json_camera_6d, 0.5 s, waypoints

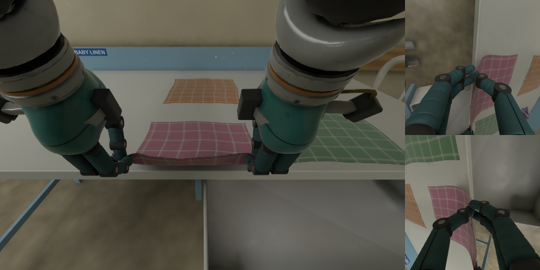R 85 31 280, 3 52 85, -1 86 -52, 0, tips 0 -4 146, 12 3 148, -12 4 147. L -127 32 278, 0 52 85, 0 -85 52, 0, tips 0 4 146, 12 -3 148, -12 -4 147. Base. Head 0 34. Camera 1059, 0 -83 -56
{"right": {"position": [0.085, 0.031, 0.280], "rotation": [1.000, -0.005, -0.026, -0.009, 0.855, -0.518], "gripper": 0.000, "thumb": [0.000, -0.004, 0.146], "index": [0.012, 0.003, 0.148], "middle": [-0.012, 0.004, 0.147]}, "left": {"position": [-0.127, 0.032, 0.278], "rotation": [-1.000, 0.000, 0.002, 0.001, -0.853, 0.522], "gripper": 0.000, "thumb": [0.000, 0.004, 0.146], "index": [0.012, -0.003, 0.148], "middle": [-0.012, -0.004, 0.147]}, "base": [0.000, 0.000, 0.000], "head": [0.001, 0.599]}

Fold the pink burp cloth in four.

{"right": {"position": [0.086, 0.018, 0.257], "rotation": [1.000, -0.009, -0.024, -0.008, 0.776, -0.631], "gripper": 0.000, "thumb": [0.000, 0.008, 0.140], "index": [0.012, -0.008, 0.143], "middle": [-0.012, -0.005, 0.143]}, "left": {"position": [-0.127, 0.019, 0.255], "rotation": [-1.000, -0.004, 0.001, 0.004, -0.773, 0.634], "gripper": 0.000, "thumb": [0.000, -0.009, 0.140], "index": [0.012, 0.007, 0.143], "middle": [-0.012, 0.004, 0.143]}, "base": [0.000, 0.000, 0.000], "head": [0.001, 0.597]}
